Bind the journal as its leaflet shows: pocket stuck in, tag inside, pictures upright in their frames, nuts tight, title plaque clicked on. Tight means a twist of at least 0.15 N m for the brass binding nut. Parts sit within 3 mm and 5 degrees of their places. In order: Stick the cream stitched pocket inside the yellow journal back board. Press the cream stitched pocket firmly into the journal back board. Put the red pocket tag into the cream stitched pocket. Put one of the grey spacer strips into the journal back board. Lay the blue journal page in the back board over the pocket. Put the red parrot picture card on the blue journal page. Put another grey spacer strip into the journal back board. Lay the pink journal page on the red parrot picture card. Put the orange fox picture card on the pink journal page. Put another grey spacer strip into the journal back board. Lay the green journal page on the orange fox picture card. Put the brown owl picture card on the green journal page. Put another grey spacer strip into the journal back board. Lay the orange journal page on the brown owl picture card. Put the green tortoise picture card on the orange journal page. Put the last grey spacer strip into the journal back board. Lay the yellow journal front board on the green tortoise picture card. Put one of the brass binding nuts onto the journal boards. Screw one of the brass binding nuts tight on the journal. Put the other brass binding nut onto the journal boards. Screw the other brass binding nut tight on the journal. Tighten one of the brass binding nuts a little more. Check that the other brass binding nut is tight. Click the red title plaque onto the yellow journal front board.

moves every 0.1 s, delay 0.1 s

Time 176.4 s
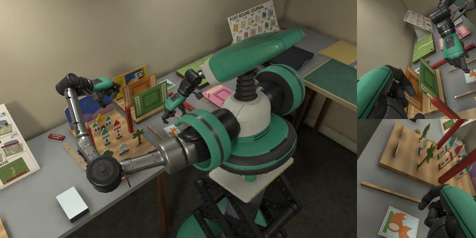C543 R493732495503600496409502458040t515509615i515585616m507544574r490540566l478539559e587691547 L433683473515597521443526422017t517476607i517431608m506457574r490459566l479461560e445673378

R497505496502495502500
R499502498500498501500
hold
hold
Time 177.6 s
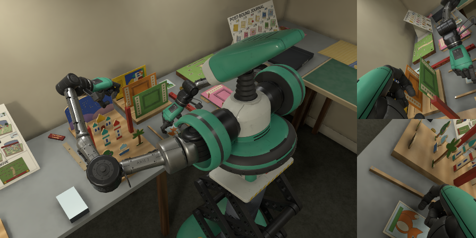C543 R491745494500600500414500450040t515509615i515585616m507544574r490540566l478539559e586696545 L433683473515597521443526422017t517476607i517431608m506457574r490459566l479461560e445673378

R500506500
hold
Rt501500500
R500505500
hold
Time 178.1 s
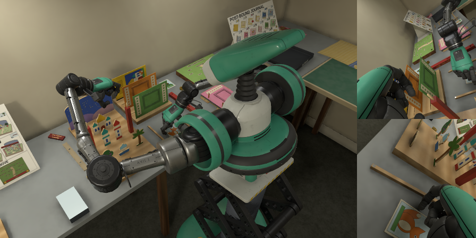C543 R491746494500600500414500450040t515509615i515584616m507544574r490540566l478539559e586697544 L433682473515597521443526422017t517476607i517431608m506457574r490459566l479461560e445673378

hold
R501506500t501506492i500494492
R501508500t502511492i501489492
R500507500t500504500i500496500
Rt499503502i500496502m500500497r500500498l501501498
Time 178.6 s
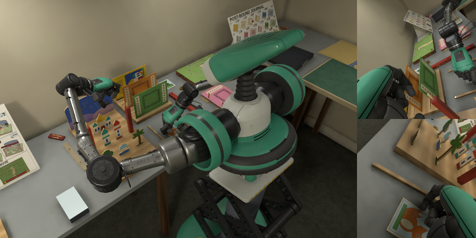C543 R491748494500600500414500450033t516514609i515581610m507544574r490540566l478539559e586698544 L433683473515597521443526422017t517476607i517431608m506457574r490459566l479461560e445674378

Rr500500497
Rt500505499i501496499m500500497r500500497l501500497
Rt500506499i501495499m500500497r500500497l500500498
hold
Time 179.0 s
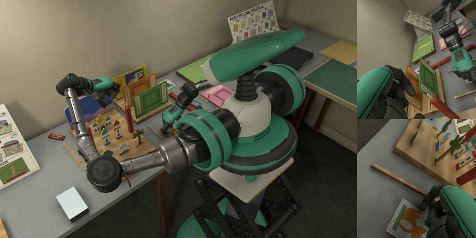C543 R491747494500600500414500450034t516513611i515580611m507544571r490540563l479539557e586698544 L433682473515597521443526422017t517476607i517431608m506457574r490459566l479461560e445673378

Rm500500497r500500497l500500498
Rt499505500i500496500m500500497r500501498l500501498
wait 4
R501503500m500500501
R501502500
R500500500
R500498500
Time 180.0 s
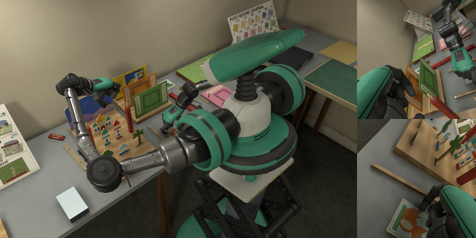C543 R491747494500600500414500450033t516513611i515580611m507544567r490541560l478540554e586698544 L433682473515597521443526422017t517476607i517431608m506457574r490459566l479461560e445673378

R500494500
R502490502500499500500t500506499i501494499m500500499r500501499e501492503
R505485505
R513482511500499500500t501507498i501493498m500501498r500501498l500501498
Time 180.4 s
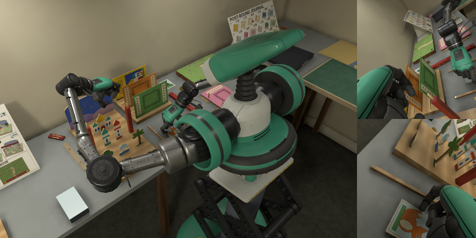C543 R491746494500600500414500450033t515514611i515580612m507544567r490541560l478540554e586696545 L433683473515597521443526422017t517476607i517431608m506457574r490459566l479461560e445673378

R522481518500499500500
R530480526500498500500t500508499i501492498m500501498r499501498l500501498
R536479532500497500500
R541480536500497499500
